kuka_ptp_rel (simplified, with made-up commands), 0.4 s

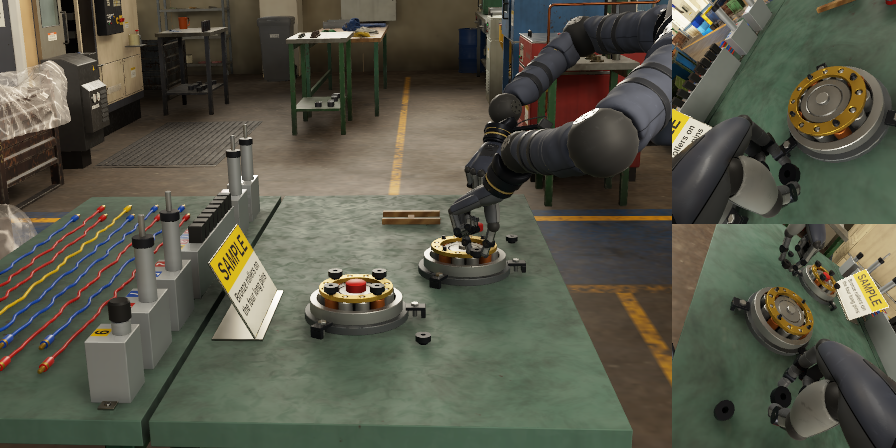R joints 85 51 -116 109 93 -29 -26, 445 -132 937, 0 0 -100, 24 97 0, 9, tips 15 30 124, 16 64 125, 6 44 63, -10 41 57, -22 42 52. L joints 50 64 -81 128 30 -54 53, 423 190 936, -1 1 -100, -91 42 1, 10, tips 15 -28 124, 15 -61 125, 7 -45 63, -10 -42 56, -22 -41 51. Torso joints 803. Base. Camera 148 1788 1435, 31 -91 -27, -95 -32 -3

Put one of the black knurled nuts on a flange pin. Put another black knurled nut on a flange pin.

R: PTP_REL {A1 -0.28, A2 -15.62, A3 1.19, A4 -3.85, A5 -4.48, A6 -0.60, A7 8.76}
R: GRIP(0.0)
R: SET_thumb({thumb_x 0.9, thumb_y 1.5, thumb_z -0.3})
R: SET_index({index_x 0.4, index_y -1.1, index_z -0.3})
R: SET_ring({ring_x 0.4, ring_y 1.7, ring_z -0.8})
L: PTP_REL {A1 2.49, A2 -17.44, A3 2.71, A4 -10.39, A5 -2.23, A6 -13.93, A7 9.31}
L: GRIP(0.0)
